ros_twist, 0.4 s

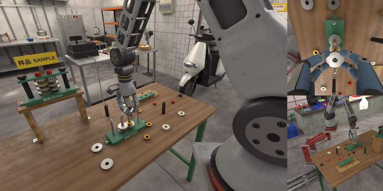R 607 -327 134, -1 0 -100, 67 -74 0, 24, tips 19 -20 146, 18 20 146, -18 23 146, -18 -24 146. Base. Camera 501 223 516, 5 -87 -49, -100 -5 -2

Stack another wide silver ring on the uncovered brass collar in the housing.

twist: {linear: {x: 0.000, y: 0.000, z: -0.055}, angular: {x: 0.00, y: 0.00, z: 0.00}}
gripper: {position: 0.009}
thumb: {thumb_x: 0.000, thumb_y: 0.000, thumb_z: 0.000}
index: {index_x: 0.000, index_y: 0.000, index_z: 0.000}
middle: {middle_x: 0.000, middle_y: 0.000, middle_z: 0.000}
ring: {ring_x: 0.000, ring_y: 0.000, ring_z: 0.000}
cmd_vel: {linear: {x: 0.000, y: 0.000}, angular: {z: 0.000}}
